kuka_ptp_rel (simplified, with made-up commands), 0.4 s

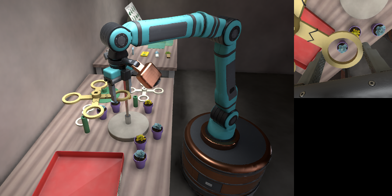R joints -19 12 76 0 92 -108, 733 234 316, 0 0 -100, -80 -60 0, 69. Base. Camera 779 913 747, -18 -81 -56, -97 22 -1

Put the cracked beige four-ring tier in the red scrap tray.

PTP_REL {A1 -2.34, A2 4.30, A3 2.13, A4 0.10, A5 -6.26, A6 -2.65}
GRIP(63.3)
